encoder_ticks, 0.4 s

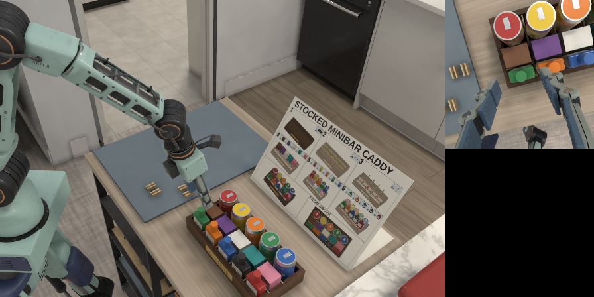R joints 1 13 11 121 7 35 -33, 468 99 1050, 19 14 -97, 61 -79 0, 60. Torso joints 418. Base. Camera 541 -671 1909, -1 74 -67, 100 4 2
2060,2191,2172,3423,2125,2443,1669,60,418,0,0,2048

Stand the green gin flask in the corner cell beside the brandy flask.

2081,2046,2170,3480,2158,2537,1637,60,418,0,0,2048
